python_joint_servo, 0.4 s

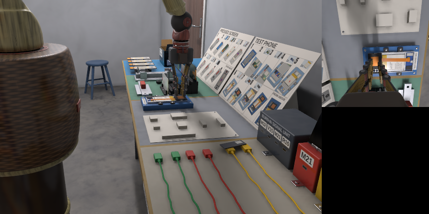R joints -23 33 40 78 0 29 110, 574 231 860, 0 0 -100, -100 -6 0, 15. Torso joints 336. Camera 377 -912 1217, 10 93 -35, 99 -10 0
arm.servo_j([-0.401, 0.576, 0.689, 1.367, -0.005, 0.504, 1.917])
arm.gripper.move(0.015)
torso.move(0.336)

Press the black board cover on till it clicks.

arm.servo_j([-0.399, 0.590, 0.691, 1.359, -0.005, 0.497, 1.914])
